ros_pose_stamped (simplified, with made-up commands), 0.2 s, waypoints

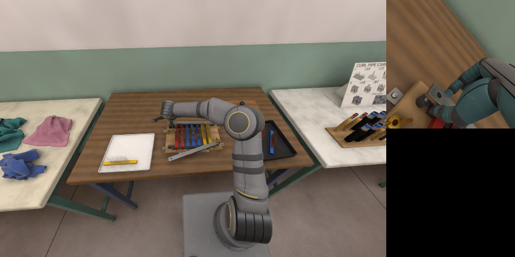R 551 236 66, 0 -1 -100, 100 1 0, 7, tips 13 24 104, 13 51 105, 5 37 53. Base. Head -4 50. Camera 17 154 636, 64 -5 -77, -7 -100 0
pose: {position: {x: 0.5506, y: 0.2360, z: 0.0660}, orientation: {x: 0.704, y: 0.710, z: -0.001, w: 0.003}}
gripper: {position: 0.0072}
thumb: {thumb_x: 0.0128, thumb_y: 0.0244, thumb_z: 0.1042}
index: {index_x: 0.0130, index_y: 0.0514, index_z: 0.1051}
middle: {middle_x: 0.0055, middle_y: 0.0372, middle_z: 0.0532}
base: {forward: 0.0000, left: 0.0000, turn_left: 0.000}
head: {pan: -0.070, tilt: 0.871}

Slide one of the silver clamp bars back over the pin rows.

pose: {position: {x: 0.5515, y: 0.2362, z: 0.0618}, orientation: {x: 0.707, y: 0.707, z: -0.002, w: 0.002}}
gripper: {position: 0.0000}
thumb: {thumb_x: 0.0142, thumb_y: 0.0426, thumb_z: 0.0981}
index: {index_x: 0.0159, index_y: 0.0339, index_z: 0.0979}
middle: {middle_x: 0.0054, middle_y: 0.0371, middle_z: 0.0539}
base: {forward: -0.0003, left: 0.0001, turn_left: 0.000}
head: {pan: -0.071, tilt: 0.871}
